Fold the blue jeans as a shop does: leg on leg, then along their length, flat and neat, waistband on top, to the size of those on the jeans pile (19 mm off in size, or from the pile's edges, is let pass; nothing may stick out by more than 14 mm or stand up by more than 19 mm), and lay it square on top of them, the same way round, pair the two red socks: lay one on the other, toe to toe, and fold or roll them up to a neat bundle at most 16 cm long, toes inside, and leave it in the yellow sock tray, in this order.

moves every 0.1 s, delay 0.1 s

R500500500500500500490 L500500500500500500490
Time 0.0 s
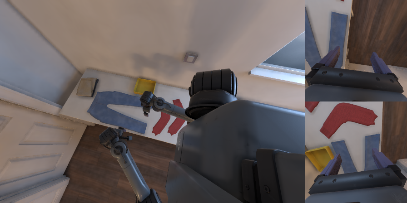C568 R493695314500600500476500403094e577647280 L447689260500600500476500403094e499650188 E424568

R501500505500500501500 L490500507500500501500
R503501512501500502481 L475500518501500504481
R504500517501500503500 L466499525502500505500
R505500518501500504500 L477500517501500503500
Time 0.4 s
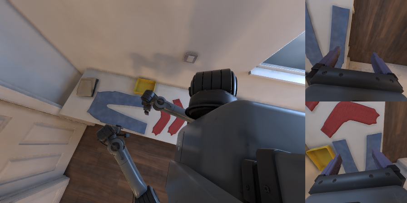C568 R494695317498600501476500403085e576647278 L440689265496600501476500403089e496649191 E424568

R503501513 L492500506
R502501505 L499500500
hold
hold
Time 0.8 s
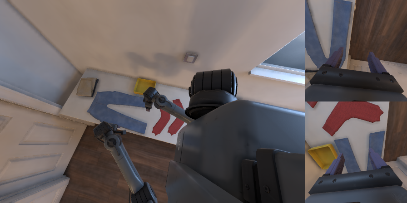C568 R495695322495600501476500403075e574647273 L436689268495600501476500403075e492646195 E424568

hold
hold
R501500500 L501500500
R503500499 L503500499 B502500500
R506500498 L506500498 B506500500
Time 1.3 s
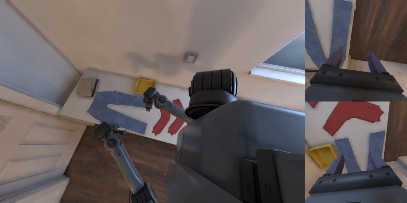C568 R495695322495600501476500403075e574647273 L436689268495600501476500403075e492647195 E424568

R508500497 L508500497 B509499500
R509500497 L509500497 B511499500
R510500497 L509500498 B510499500
R506500497 L506500498 B508500500
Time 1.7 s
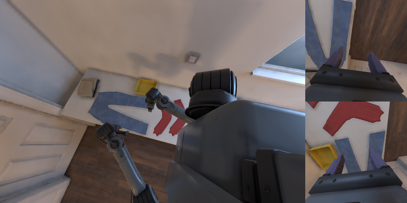C568 R499695320495600501476500403075e578645270 L440689267495600502476500403075e494648193 E424568

R504500499 L504500498
L502500499
hold
hold
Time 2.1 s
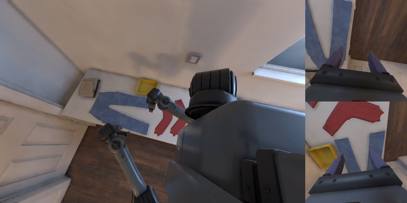C568 R501695320495600501476500403075e578644269 L442689266495600501476500403075e495648192 E424568

hold
L482491500501500503493
L463482501501500505486
L455478501501500506500
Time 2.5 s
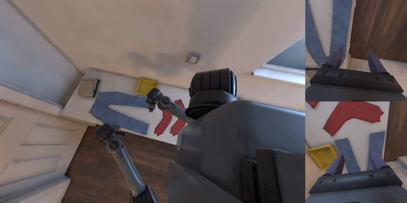C568 R501695320495600501476500403075e578644269 L436687266492600502476500403075e493648192 E424568

L457479501502500506478
L458479500502500506500
L458479501501500506493
L458479501501500506500
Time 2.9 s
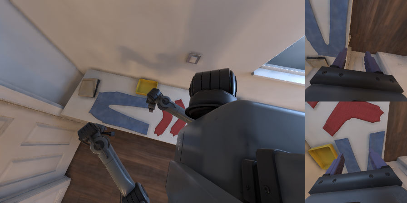C568 R501695320495600501476500403075e578644269 L417677267483598504476500403047e483643196 E424568

L461481501501500506500
L476488500
L493496500501500501500
hold
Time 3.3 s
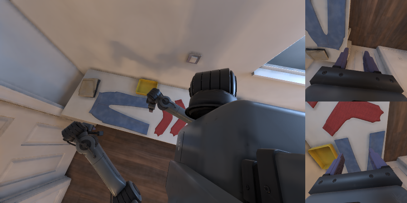C568 R500695320495600501476500403075e578644269 L403670267477597505476500403046e475638199 E424568

hold
hold
Re503500505
Re505500510 L500500500
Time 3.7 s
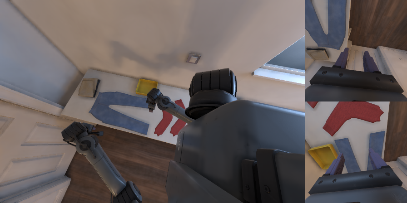C568 R500695320495600501476500403075e578644269 L404671267477597506476500403046e476638198 E424568

Re505500510
hold
hold
hold
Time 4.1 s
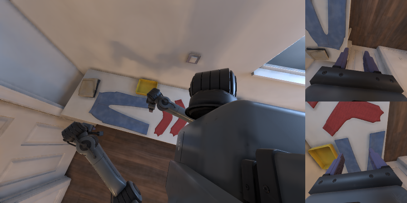C568 R501695320495600501476500403075e580644272 L404671267477597506476500403046e476638198 E424568

L502500499 B501500500
L505500498 B504499500
L507500497 B508498500
L508500497 B510499500
L508500497 B510500500
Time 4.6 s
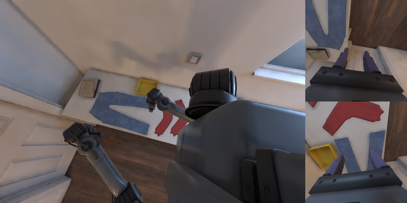C568 R501695320495600501476500403075e580644272 L406671266477597506476500403046e477639197 E424568

L506501497 B507500500
L503500500 B504500500
L502500500
L500500498 B499500499
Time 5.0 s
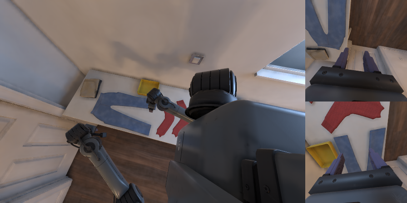C568 R501695320495600501476500403075e580644272 L408671265477597506476500403046e478641196 E424568

hold
L500500498 B500500498
L499500497500499500500 B501500496
L499500496 B500500496
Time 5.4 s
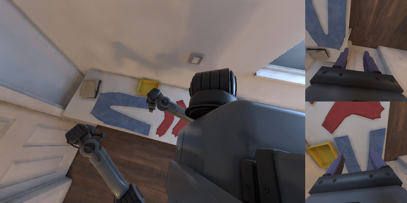C568 R501695320495600501476500403075e580644272 L408671265477597506476500403046e478641195 E424568

L499500496500499500500 B500500496
L499500495 B500500495
L498500494500499500500 B500500493
L498501494500498500500 B500500493
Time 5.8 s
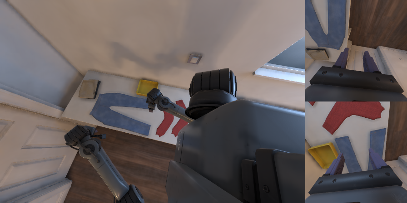C568 R501695320495600501476500403075e580644272 L408670263477597506477500403046e478641194 E424568

L498501493500498500500 B500500493
L498500492500498500500 B500500492
L498500492 B500500491
L498499491500498500500 B500500490
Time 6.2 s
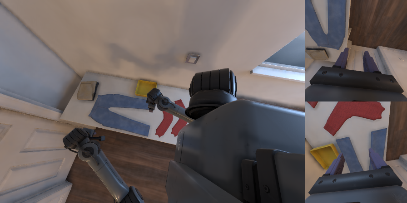C568 R501695320495600501476500403075e580644272 L407671259477597505480500402046e478642192 E424568

L498499490 B500500489
L498500489500498500500 B500500489
L498501489500497500500 B500500489
L498500488500497500500 B500500488
